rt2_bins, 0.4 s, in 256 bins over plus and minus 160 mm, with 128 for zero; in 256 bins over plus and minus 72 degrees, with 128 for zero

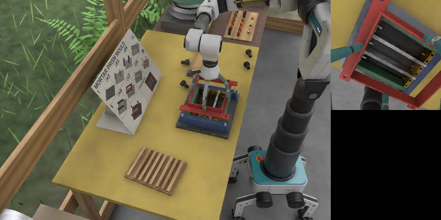R 426 12 112, 0 0 -100, -28 -96 0, 143, tips 0 -57 200, 77 43 200, -78 44 200. Base. Camera 536 1020 1166, 5 -67 -74, -100 -3 -4

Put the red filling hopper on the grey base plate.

0 127 128 127 128 128 128 68 128 128 128 128 128 128 128 128 128 128 128 128
